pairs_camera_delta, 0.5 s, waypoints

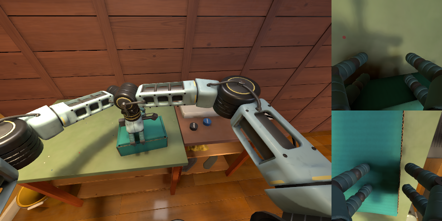R -122 116 495, -2 72 69, 22 68 -70, 50, tips 19 -32 131, 19 34 131, -19 32 131, -19 -32 131. L -162 47 651, 19 52 83, 96 -28 -4, 54, tips 19 35 131, 19 -35 131, -19 -35 131, -19 35 131. Base. Head -13 40. Camera 510, 0 -76 -65

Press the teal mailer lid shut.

R: position x=+0 y=+7 z=+7 rotation rx=-5.8 ry=+0.7 rz=-1.0 grip=+1 thumb thumb_x=+0 thumb_y=+0 thumb_z=+0 index index_x=+0 index_y=+0 index_z=+0 middle middle_x=+0 middle_y=+1 middle_z=+0 ring ring_x=+0 ring_y=-3 ring_z=+0 | L: position x=+0 y=+0 z=+0 rotation rx=+0.2 ry=+0.1 rz=-0.1 grip=+1 thumb thumb_x=+0 thumb_y=+0 thumb_z=+0 index index_x=+0 index_y=+0 index_z=+0 middle middle_x=+0 middle_y=+0 middle_z=+0 ring ring_x=+0 ring_y=+0 ring_z=+1 | base forward=+0 left=+0 turn_left=+0.0
